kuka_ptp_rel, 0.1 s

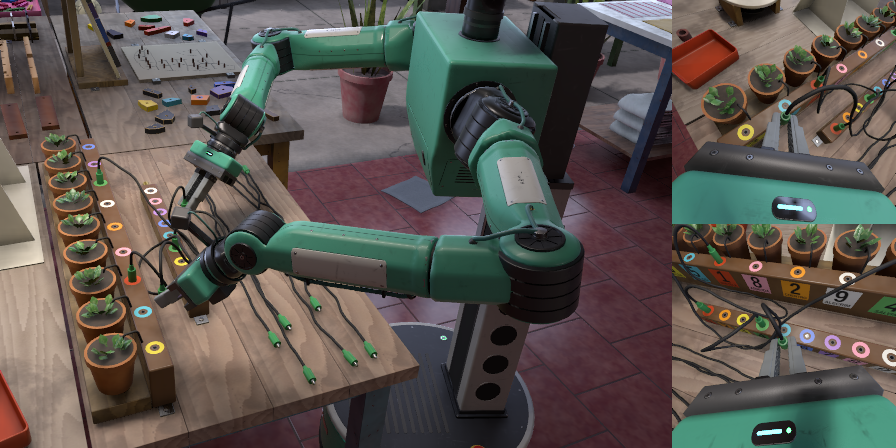R joints 78 20 -90 103 -134 55 49, 614 102 91, 50 50 -71, 71 -70 0, 13. L joints 107 84 -116 110 -94 35 3, 608 445 133, 66 -29 -70, -41 -91 0, 12. Torso joints 592. Camera 465 1272 803, -11 -84 -54, -99 8 8

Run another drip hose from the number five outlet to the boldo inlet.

R: PTP_REL {A1 0.13, A2 -0.41, A3 -0.29, A4 -0.79, A5 0.14, A6 -0.45, A7 -0.12}
R: GRIP(0.0)
L: GRIP(0.1)
